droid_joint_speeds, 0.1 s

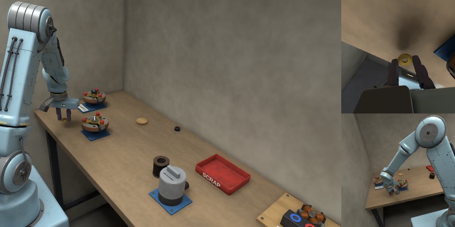R joints -36 26 16 118 -23 45 3, 344 326 49, 0 0 -100, 71 -70 0, 28. Torso joints 431. Camera -22 -714 633, 62 64 -46, 75 -66 9

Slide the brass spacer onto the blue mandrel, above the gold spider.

[0.38, -0.31, 0.06, -0.12, 0.03, 0.49, -0.60, 1.00, 0.000]
